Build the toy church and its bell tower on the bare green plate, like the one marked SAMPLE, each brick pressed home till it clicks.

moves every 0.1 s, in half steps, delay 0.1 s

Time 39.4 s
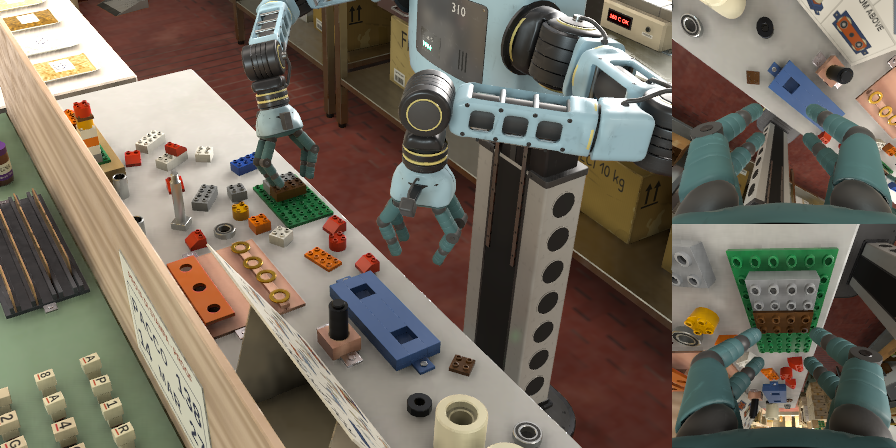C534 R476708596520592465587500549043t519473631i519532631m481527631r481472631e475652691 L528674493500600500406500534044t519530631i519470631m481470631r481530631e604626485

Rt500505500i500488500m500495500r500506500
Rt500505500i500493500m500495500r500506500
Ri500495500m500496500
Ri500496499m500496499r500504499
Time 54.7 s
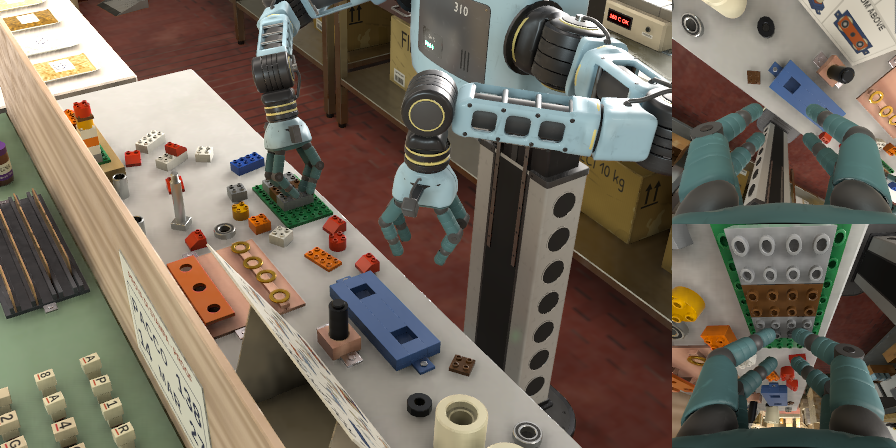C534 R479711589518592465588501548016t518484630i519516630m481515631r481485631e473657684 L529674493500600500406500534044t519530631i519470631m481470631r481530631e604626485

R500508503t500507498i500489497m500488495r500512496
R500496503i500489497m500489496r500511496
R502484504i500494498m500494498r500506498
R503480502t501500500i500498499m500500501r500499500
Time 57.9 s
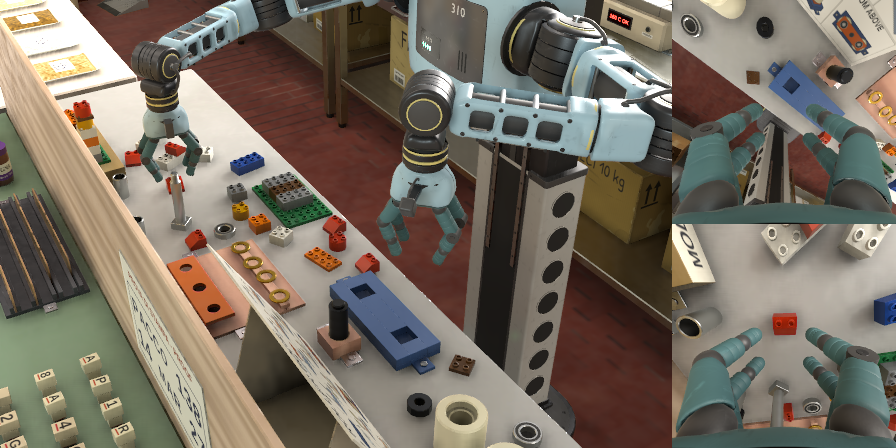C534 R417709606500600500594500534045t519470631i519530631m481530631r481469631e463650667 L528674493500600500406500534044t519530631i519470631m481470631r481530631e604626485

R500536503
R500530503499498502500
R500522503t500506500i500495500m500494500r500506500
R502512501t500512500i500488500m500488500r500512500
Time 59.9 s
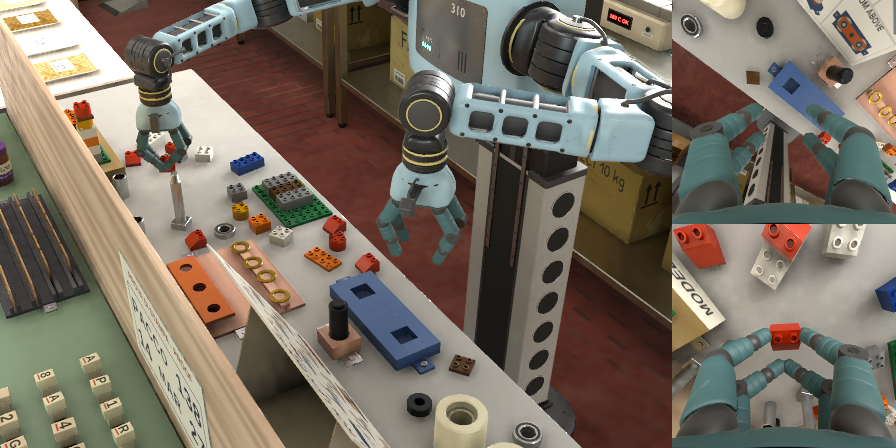C534 R412708613500600500600500494025t519481630i519522631m481505626r481495626e464649670 L528674493500600500406500534044t519530631i519470631m481470631r481530631e604626485

R473500550500562500500
R477500546500556500500
R480502538500546500500
R488504529502532501500
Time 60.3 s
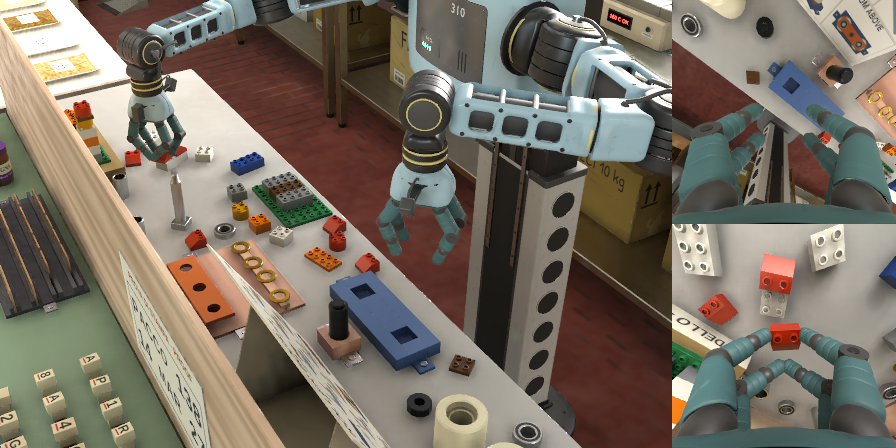C534 R407708621500600500590500457025t519481630i519522631m481505626r481495626e464649673 L528674493500600500406500534044t519530631i519470631m481470631r481530631e604626485

R493504522502520501500
R497502513
hold
R502500501
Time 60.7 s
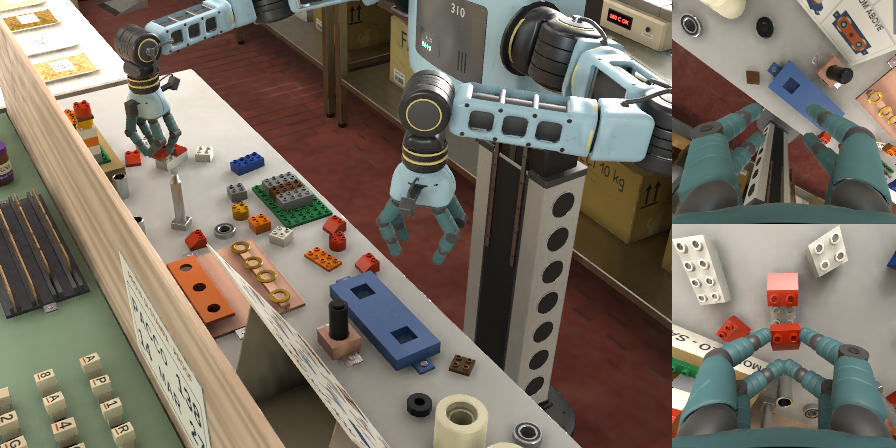C534 R405708625499600501585501447025t519481630i519522631m481505626r481495626e465649674 L528674493500600500406500534044t519530631i519470631m481470631r481530631e604626485

R502500501500500500500
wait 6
R507502513495504496500
R513508523492508497500
R513510525492508497500
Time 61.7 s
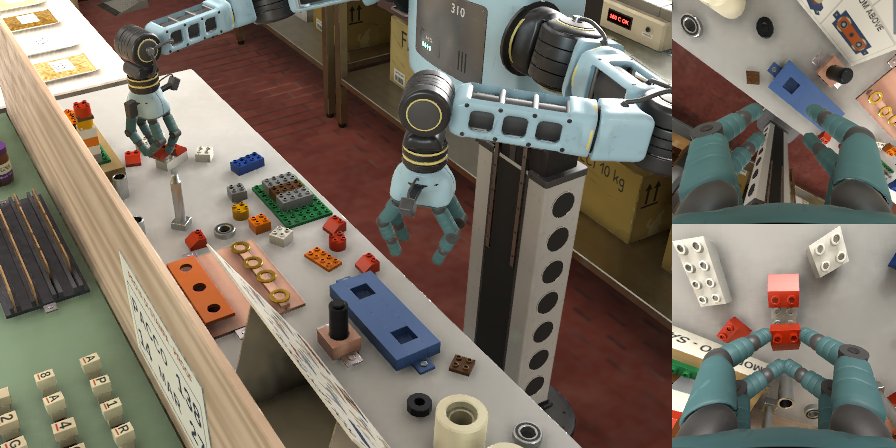C534 R405709625500600500584500446025t519481630i519522631m481505626r481495626e465649674 L528674493500600500406500534044t519530631i519470631m481470631r481530631e604626485

R511510521
R507508511498500499500
R504506505t500528487i500456472r500524483
R503506502
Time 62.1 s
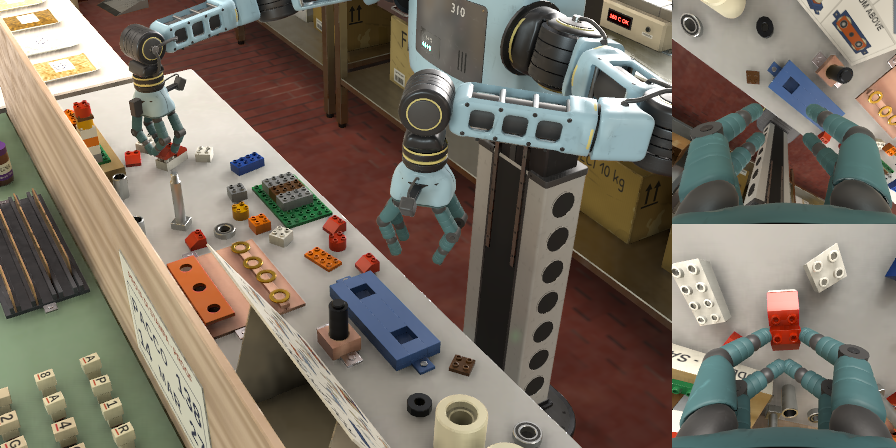C534 R407711629502600497582497443025t519481630i519522631m481505626r481495626e466649678 L528674493500600500406500534044t519530631i519470631m481470631r481530631e604626485

R503506502
R503508502
R502510501
R502516501
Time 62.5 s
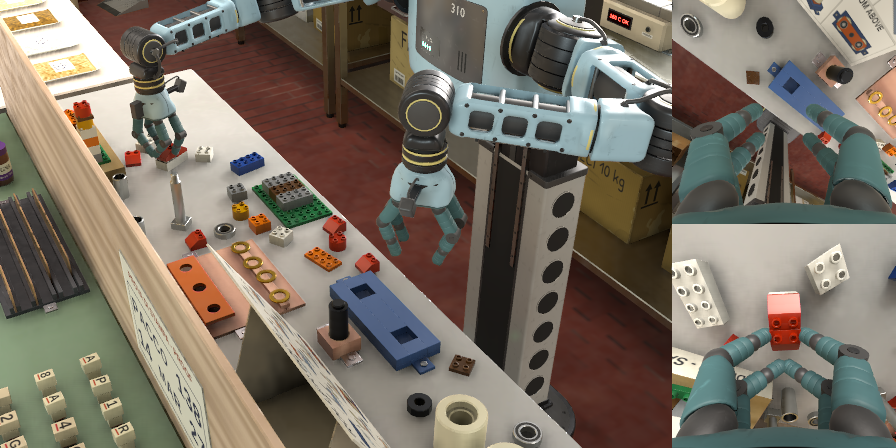C534 R407712629502600497583497444025t519481630i519522631m481505626r481495626e466650678 L528674493500600500406500534044t519530631i519470631m481470631r481530631e604626485

R502520501
R500520500
R500518500
hold
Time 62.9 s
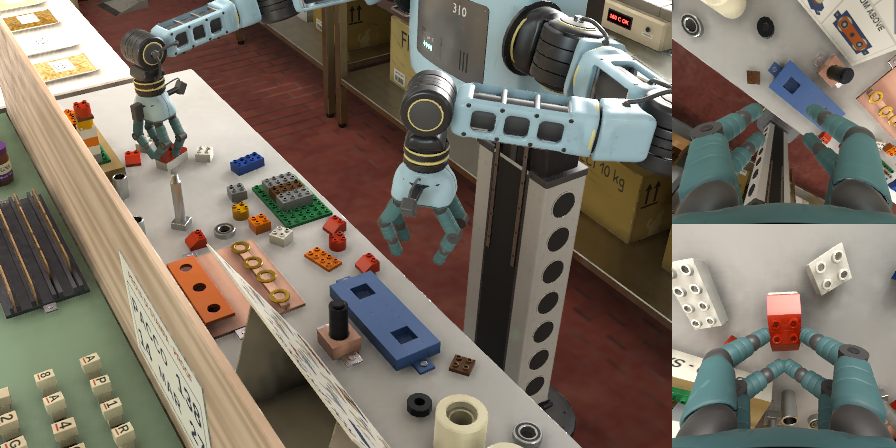C534 R407713629502600497583497444025t519481630i519521631m481505626r481495626e466650677 L528674493500600500406500534044t519530631i519470631m481470631r481530631e604626485

Rt500530485i500457474
hold
hold
hold
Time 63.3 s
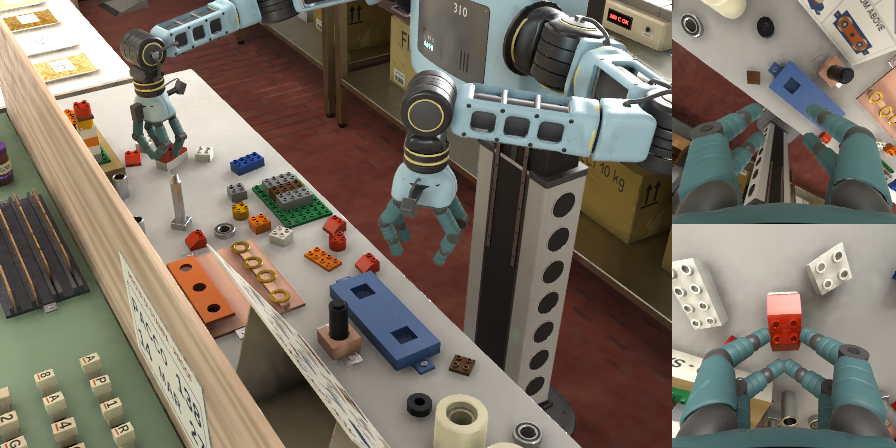C534 R407713629502600498583497444024t519481630i519522631m481505626r481495626e466650677 L528674493500600500406500534044t519530631i519470631m481470631r481530631e604626485

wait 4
R502510501t500517494i500474489m500486492r500514492
R502504501t500502499i500497499m500499499r500501499
R502500501t500498500i500502500m500502500r500498500
R503498502t500496500i500503500m500504500r500496500
R503494502t500492500i500507500m500512502r500488502
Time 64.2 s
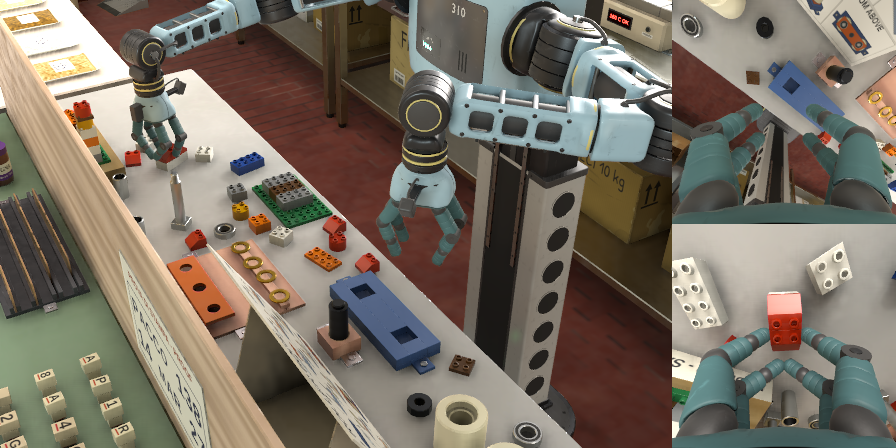C534 R407713629502600497583497444030t519478630i519525631m481508626r481492626e466650677 L528674493500600500406500534044t519530631i519470631m481470631r481530631e604626485

R503490502t500492501i500507500m500515504r500485504
R502482501t500496501i500503500m500515504r500485504
R503474500499500502500i500499500m500511503r500489503
R503470500494500505500
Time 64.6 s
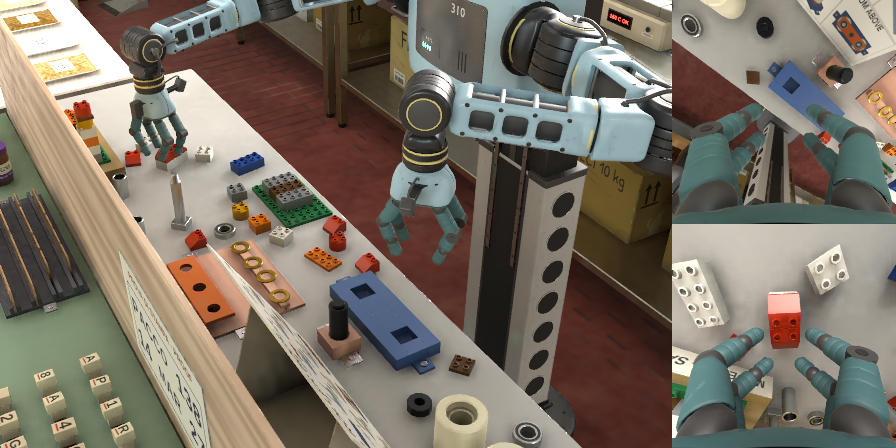C534 R407710629502600497583497444042t519472631i519530631m481523630r481477630e466649678 L528674493500600500406500534044t519530631i519470631m481470631r481530631e604626485

R504470501487500513500t500506500i500494500m500497501r500503501
R506476502481502518500t500512500i500488500r500504501
R506484502476502522500i500489500r500505500
R506492502t500505500i500495500m500495500r500505500
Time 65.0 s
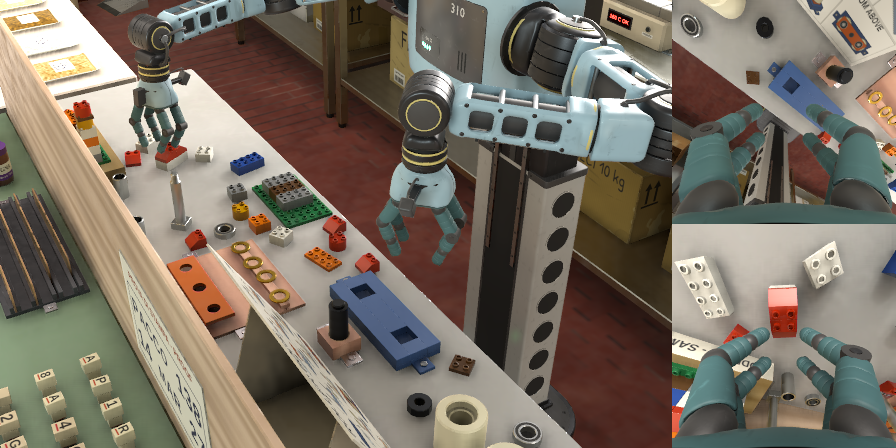C534 R407706629493599488582499443026t519480631i519522631m481522631r481478631e469648684 L528674493500600500406500534044t519530631i519470631m481470631r481530631e604626485

R504496501491500508500t500502500i500496500m500495500r500505500
Rt500505498i500494498m500493498r500507498
Rt500503500i500496500m500496500r500504500
Rt500506498i500492497m500492497r500508497
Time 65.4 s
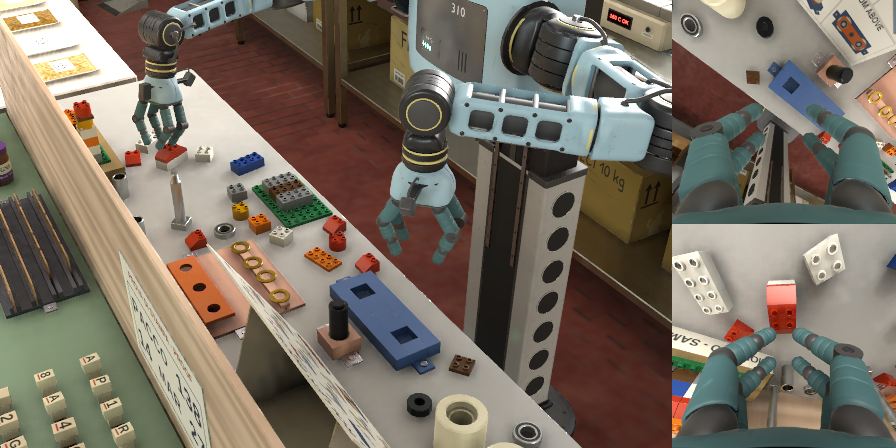C534 R408705629488598483582500443012t519486630i519515630m481515630r481485630e471647689 L528674493500600500406500534044t519530631i519470631m481470631r481530631e604626485

R502500501t500499501i500500501m500499501r500501501
Rt500504499i500493498m500493498r500507498
Rt500498501i500503501m500502501r500498501
R502502501m500503501
R502508501
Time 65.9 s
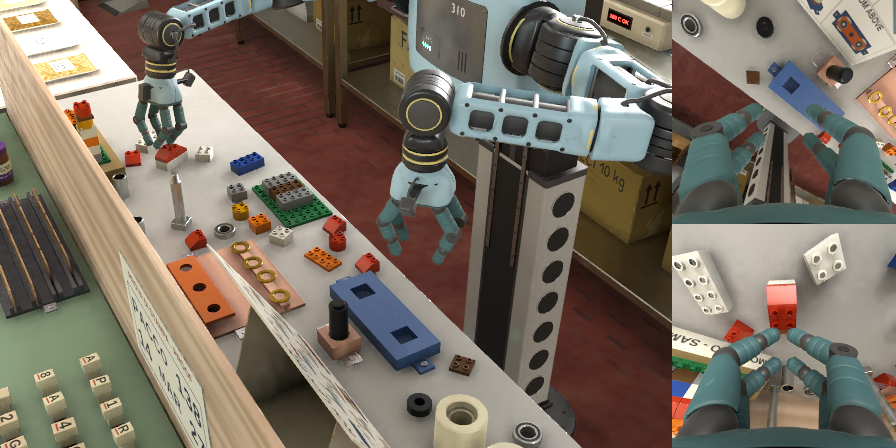C534 R408706629488598483582500443008t519488630i519511630m481511630r481489630e471647689 L528674493500600500406500534044t519530631i519470631m481470631r481530631e604626485

R502514501i500502501m500502501r500498501
R503518500
R503518500
R502518501
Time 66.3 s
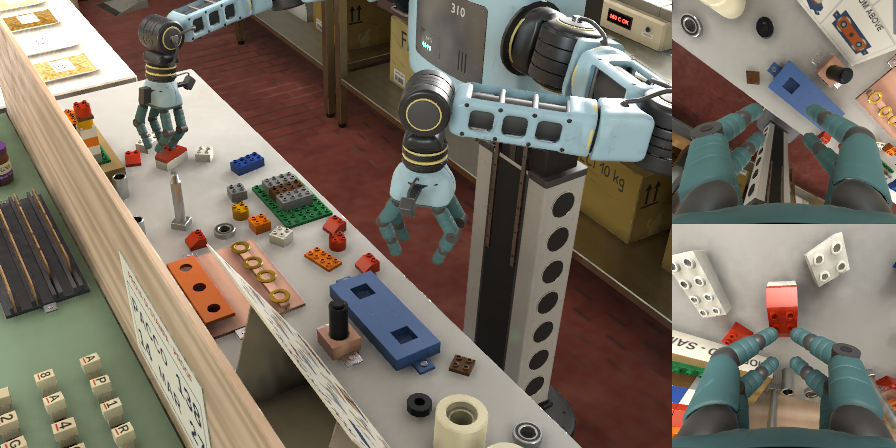C534 R408708629488598483582500443012t519486631i519514631m481514631r481486631e471648689 L528674493500600500406500534044t519530631i519470631m481470631r481530631e604626485

R502518501
R503520500t500499501
Rt500498501
R503518500t500498502
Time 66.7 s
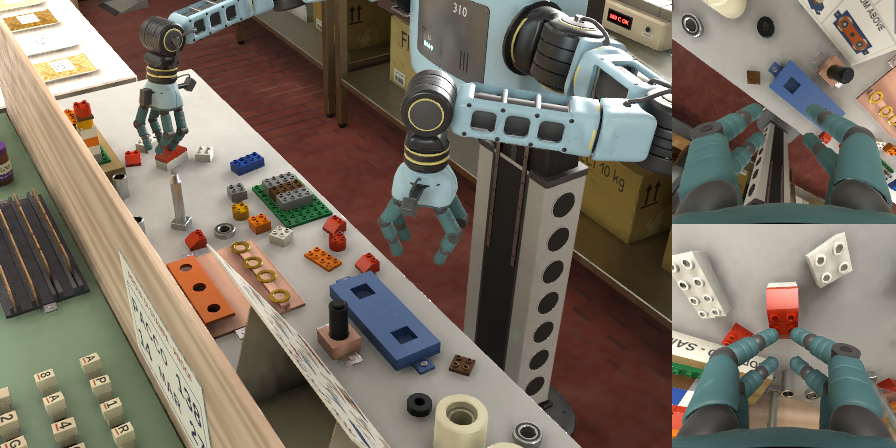C534 R408708629487598483582501443012t518487630i519515631m481514631r481486631e471648689 L528674493500600500406500534044t519530631i519470631m481470631r481530631e604626485

R502510501i500499500m500499500r500502500
R502500501t500501500i500494498m500494498r500507498
R502492501t500505498i500489496m500489496r500511496
R502484501m500491496r500509496
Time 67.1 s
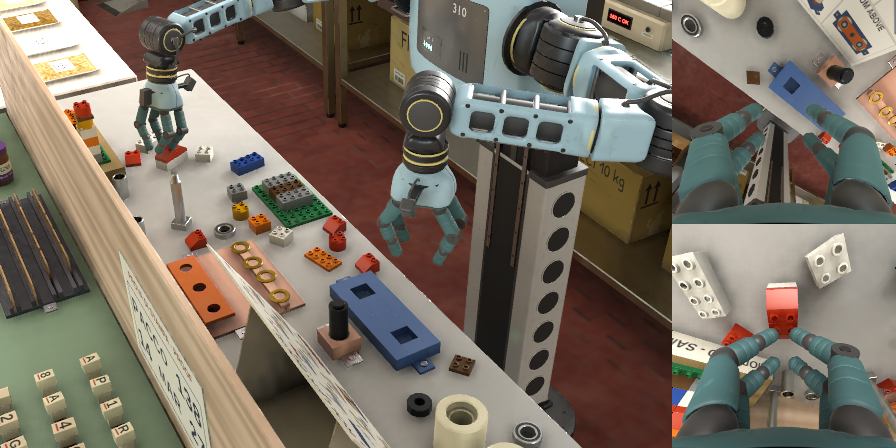C534 R408708629488598483582500443008t518487630i519511630m481509629r481491630e471648689 L528674493500600500406500534044t519530631i519470631m481470631r481530631e604626485

R502484501t500503499i500495498m500496499r500503499
R504488501t500501500i500497499m500502501r500498501
Ri500498500
Ri500499500m500502501r500497501
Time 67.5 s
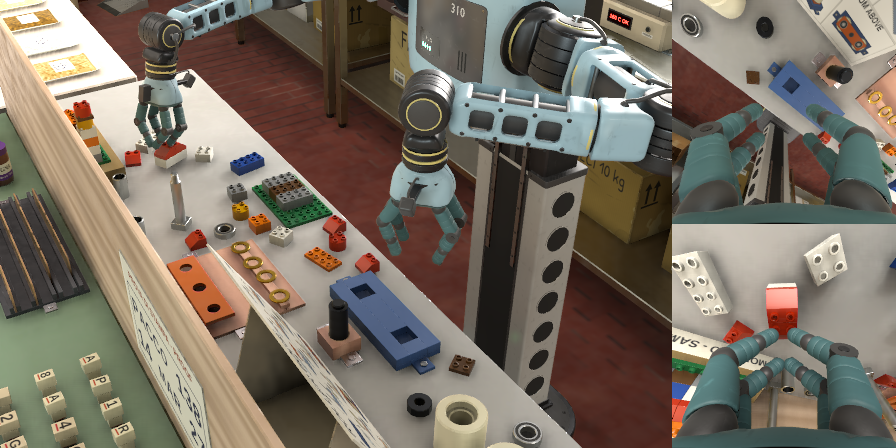C534 R408706629488598483582500443008t518487630i519511630m481508629r481492629e471647689 L528674493500600500406500534044t519530631i519470631m481470631r481530631e604626485

Rt501500500m500503501r500497501
Ri500501500
Rt500499500r500498501
Rm500503501r500497501
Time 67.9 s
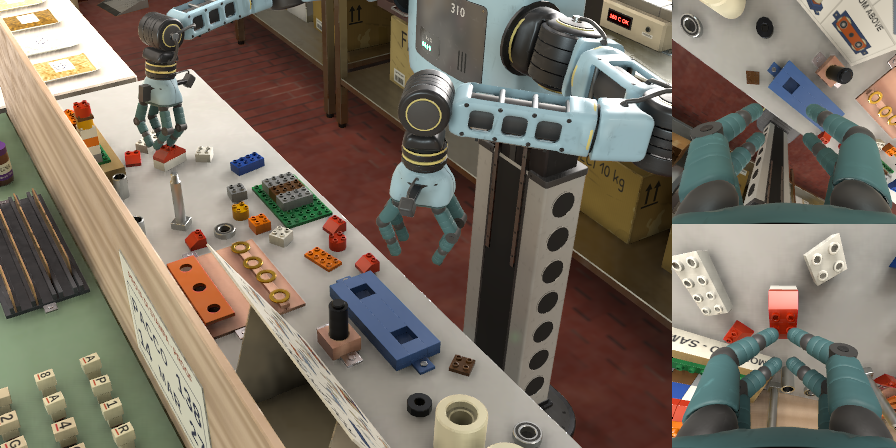C534 R408706629488598483582500443009t519487630i519512630m481511630r481490630e471647689 L528674493500600500406500534044t519530631i519470631m481470631r481530631e604626485

Rt500499501i500503501m500504501r500496501
Ri500502501
hold
hold
hold
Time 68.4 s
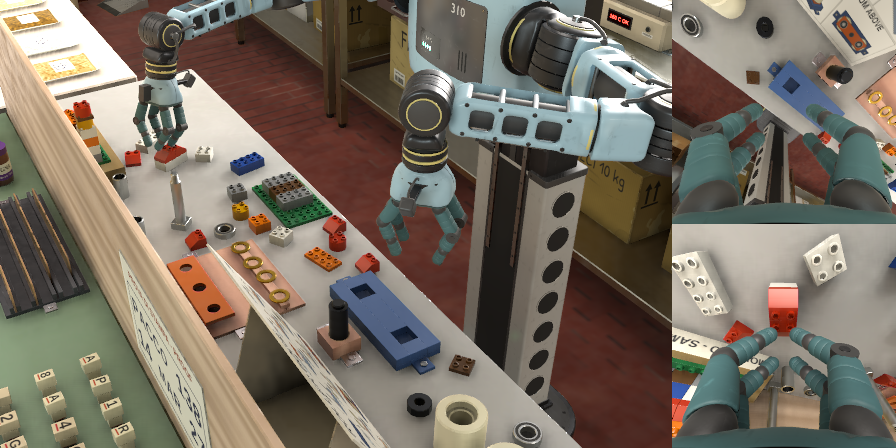C534 R408706629488598483582500443012t519486631i519514631m481514631r481486631e471647689 L528674493500600500406500534044t519530631i519470631m481470631r481530631e604626485

hold
R502496501
R503494500t500494500i500506500m500506500r500494500
R508490499500496500500t500482500i500518500m500518500r500482500
R517488498501492498500t500472500i500529500m500528500r500471500
R527490498501482498500t500475500i500527500m500526500r500474500
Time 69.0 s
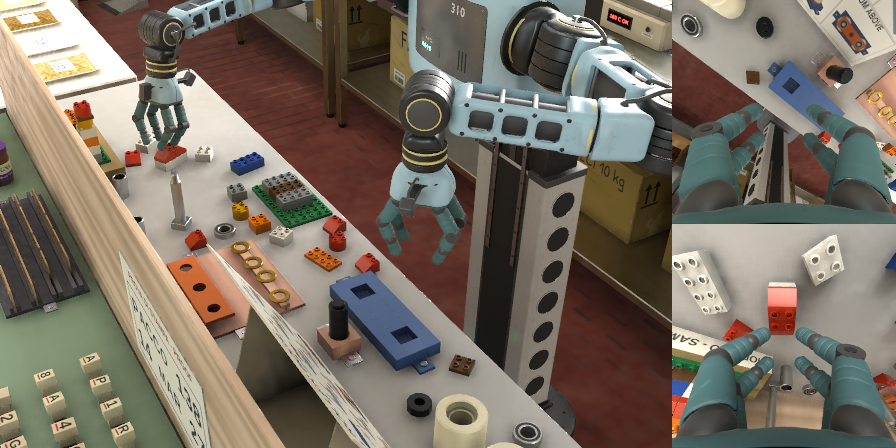C534 R408705629489598483583500444034t519474632i519524632m481524631r481476631e471647690 L528674493500600500406500534044t519530631i519470631m481470631r481530631e604626485

R536494495502474497500
R546496493505464496500
R553496493507456498500i500503499
R559498493507452498500
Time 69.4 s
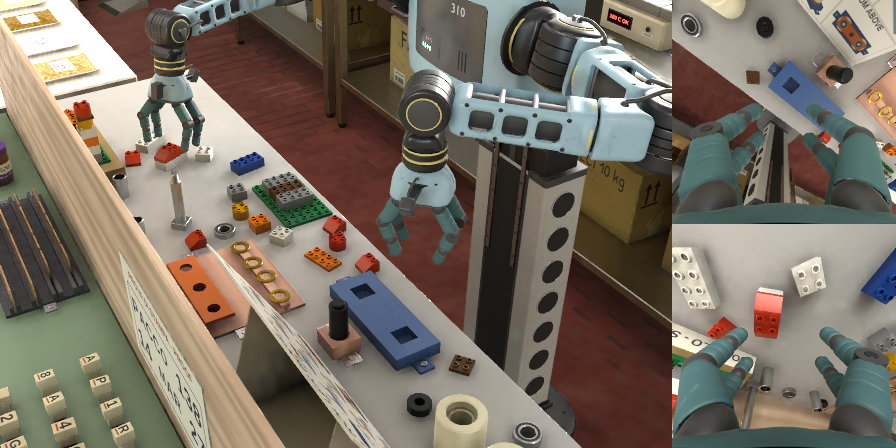C534 R416704628494598484593500464076t519454632i519546631m481545631r481455631e473646692 L528674493500600500406500534044t519530631i519470631m481470631r481530631e604626485

R562500492507452498500m500501500
R562500492507452498500r500499500
R559500493508452499500
R561500494508452499500
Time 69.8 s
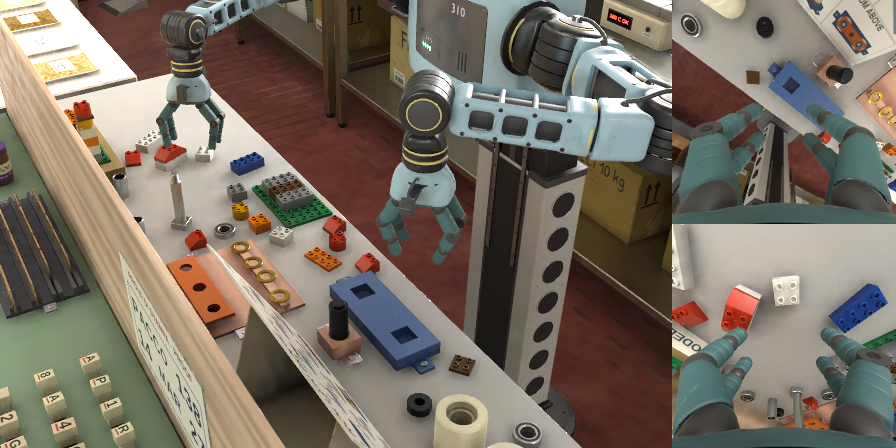C534 R426704626498599487599500490076t519454632i519546631m481546631r481454631e474645694 L528674493500600500406500534044t519530631i519470631m481470631r481530631e604626485

R561500494508452499500
R561500497508452499500
R561502497508452499500
R561504497507454501500
